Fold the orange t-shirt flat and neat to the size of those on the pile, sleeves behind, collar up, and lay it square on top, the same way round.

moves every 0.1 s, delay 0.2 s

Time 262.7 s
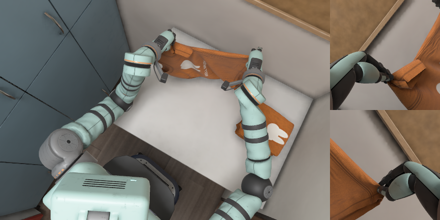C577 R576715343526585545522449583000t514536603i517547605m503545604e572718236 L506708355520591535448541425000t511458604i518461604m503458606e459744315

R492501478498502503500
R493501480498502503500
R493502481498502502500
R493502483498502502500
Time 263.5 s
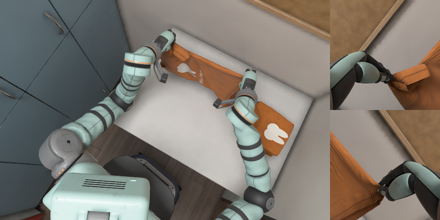C577 R570719326522589539532456584000t514536603i517547605m503545604e575725228 L506708355520591535448541425000t511458604i518461604m503458606e459744315

R494503489499501501500
R495503489499502501500
R496503490499502501500
R496502492499501501500
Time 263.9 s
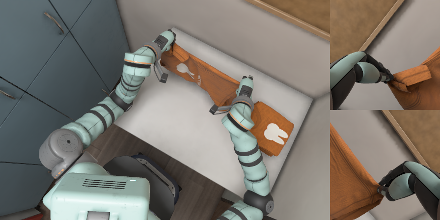C577 R567721321521590537535458584000t514536603i517547605m503545604e575728226 L506708355520591535448541425000t511458604i518461604m503458606e459744315

R497500496499500501500
R498499498
hold
hold
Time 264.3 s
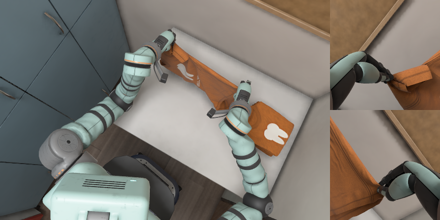C577 R566722319520591536536459584000t514536603i517547605m503545604e575729225 L506708355520591535448541425000t511458604i518461604m503458606e459744315

hold
hold
hold
R499480500e503486506
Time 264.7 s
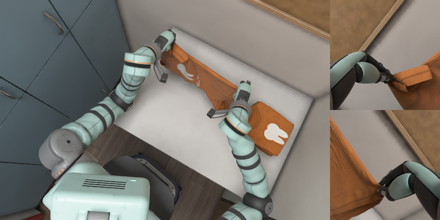C577 R566722319520591535536459584000t514536603i517547605m503545604e575729225 L506708355520591535448541425000t511458604i518461604m503458606e459744315

R499462501
R499458502
R499463503
R499476503
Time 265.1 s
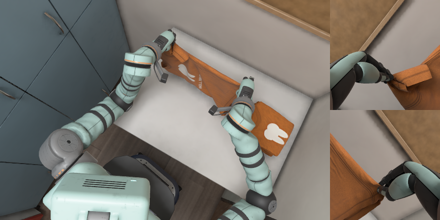C577 R566710320520591535536459584000t514536603i517547605m503545604e576721229 L506708355520591535448541425000t511458604i518461604m503458606e459744315

R501488506
R511494528
R521496554
R524501568
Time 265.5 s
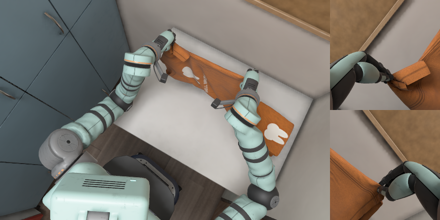C577 R568703326520591535536460584000t514536603i517547605m503545604e574715234 L506708355520591535448541425000t511458604i518461604m503458606e459744315

R520508564
R507519522
R494530475 L499498497
R485539443e525551458 L500499494
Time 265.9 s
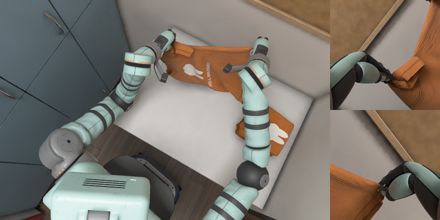C577 R576708349520592534536461584000t514536603i517547605m503545604e565708246 L506708356521591535448540425000t511458604i518461604m503458606e459744315

R479544428 L498502491
R475543432 L493511485e490513495
R475538446 L488518481e481518495
R481526466 L489516485e483515496
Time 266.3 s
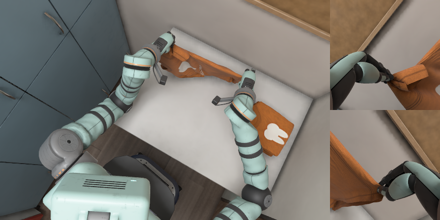C577 R568726322521591537536458583000t514536603i517547605m503545604e574730225 L505711352521591535448541425000t511458604i518461604m503458606e457748313

R489515483 L493510490e490509496
R496508493 L496505495
L499500498
hold
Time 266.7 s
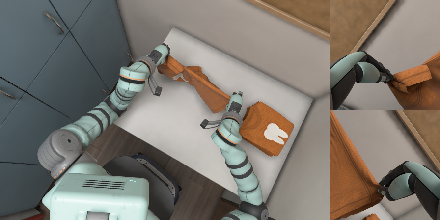C577 R562735312521591536536459584000t514536603i517547605m503545604e574738217 L501716347521591535448541425000t511458604i518461604m503458606e452753311

R499498499
hold
hold
hold
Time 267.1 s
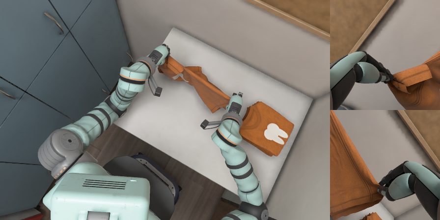C577 R562735312520591535536459584000t514536603i517547605m503545604e574738217 L502716347520591535448541425000t511458604i518461604m503458606e452753311

R499498500 L499499500
hold
hold
hold
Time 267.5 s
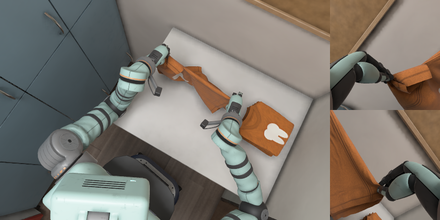C577 R562735313520591535536459584000t514536603i517547605m503545604e574738218 L501716348520591535448541425000t511458604i518461604m503458606e452753311

hold
hold
R500499500 L500498500 B499500500
R502499501 L502498502 B497500501
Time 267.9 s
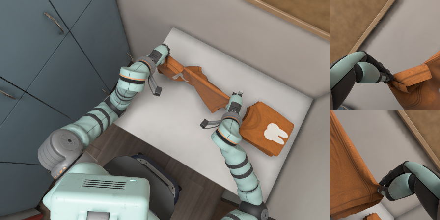C577 R562735313520591535536459584000t514536603i517547605m503545604e574738218 L501716348520591535448541425000t511458604i518461604m503458606e452753311

R503498502 L504498503 B494500502
R505497503500501500500 L505497504 B492499502
R507497505 L506497505500501500500 B490499503
R509498506 L509498507 B488499503
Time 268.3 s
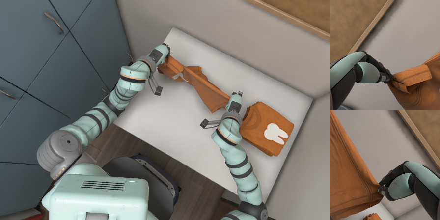C577 R562735313520591535537460584000t514536603i517547605m503545604e573737217 L502716348520591535449540424000t511458604i518461604m503458606e450751311

R509499507500501500500 L510498509 B486499504
R510498507 L511498509 B486499504
R510498508 L511498509501501499500 B486499504
R510499508501501500500 L511498510 B486499504
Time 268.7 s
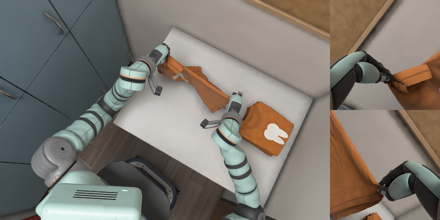C577 R562735313520592535537460584000t514536603i517547605m503545604e569735215 L501716348520592535449540424000t511458604i518461604m503458606e445749309

R510499508 L510498509500501500500 B486498504
R509498507500501499500 L509498508 B487499503
R508498505 L508498506500501500500 B489499503
R506498504 L506499506 B491499503
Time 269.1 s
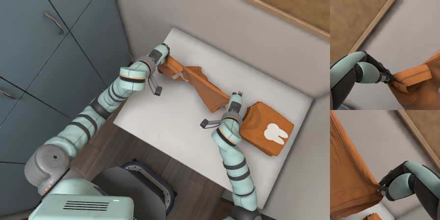C577 R562735313520591535537459584000t514536603i517547605m503545604e566734213 L501716348520592535448540424000t511458604i518461604m503458606e440746307

R504498503 L505499505 B494499502
R502499502 L503498502 B496500501
R501499501
hold
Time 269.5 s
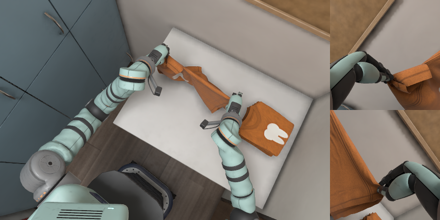C577 R562735313521591535536459584000t514536603i517547605m503545604e564733212 L501716348520592535449540424000t511458604i518461604m503458606e438744305

hold
hold
hold
hold
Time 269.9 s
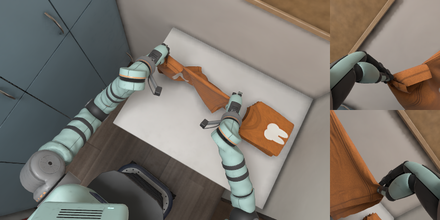C577 R562735313521591535536459584000t514536603i517547605m503545604e564733212 L501716348520592535449540424000t511458604i518461604m503458606e437744305

R497502495499500501500 L497502495499500501500
R495506490498500501500 L495507491498501501500
R493510486497500502500 L493510487497501502500
R491513484496500502500 L490513484496501503500
R491515482495500502500 L490515482496502503500
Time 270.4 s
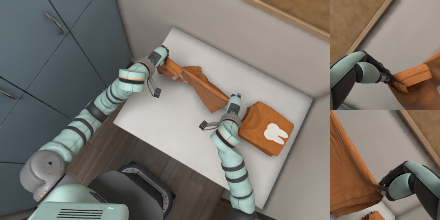C577 R561737310520592533536462585000t514536603i517547605m503545604e564735209 L500719345519592533447538424000t511458604i518461604m503458606e437747303

R490516480495500503500 L489517481496502503500
R490516480495500503500 L489518480495502503500
R490516480494500503500 L489517480495502504500
R490516481494500503500 L490516482495502504500e498511487
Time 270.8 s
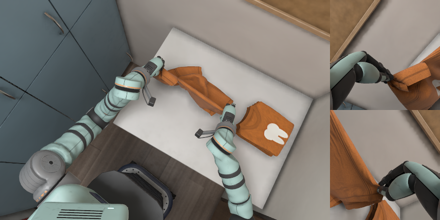C577 R556745302516595527538469587000t514535603i517547605m503545604e564740204 L495727337516595527444531423000t511458604i518461604m503458606e436754296

R491514483495500503500 L491514484495502503500e492508493
R493511487496500502500 L492511487496501502500e489505499
R494508490497500502500 L494509490498501502500e492504499
R496504494 L496505494e497503498
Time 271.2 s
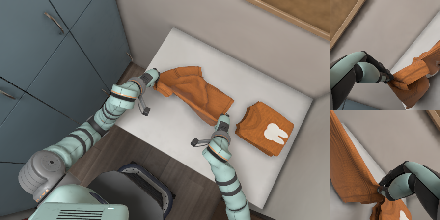C577 R552752294512597520539477589000t514535603i517547605m503545604e563743200 L491734330512597520440523423000t511458604i518461604m503458606e433758292

hold
R500498499 L500498499499500500500
hold
L499498499
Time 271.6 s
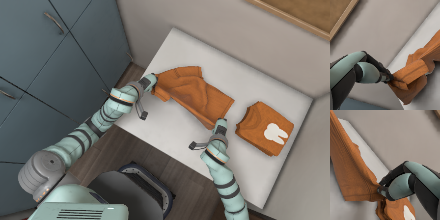C577 R551754292510598518539480590000t514535603i517547605m503545604e563744199 L490736328511598518439521423000t511458604i518461604m503458606e433760291

hold
hold
Le495498505
Le483492517
Le472485528
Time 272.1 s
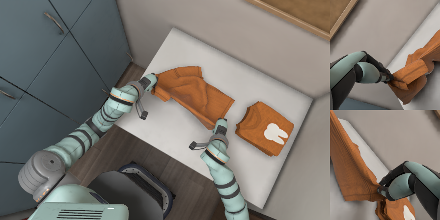C577 R551754292510598518539480590000t514535603i517547605m503545604e563744199 L490736328511598518439520423000t511458604i518461604m503458606e432759292

Le468479532
Le468474531
Le469470530
Lt501506501i500497501m500498500e471466528
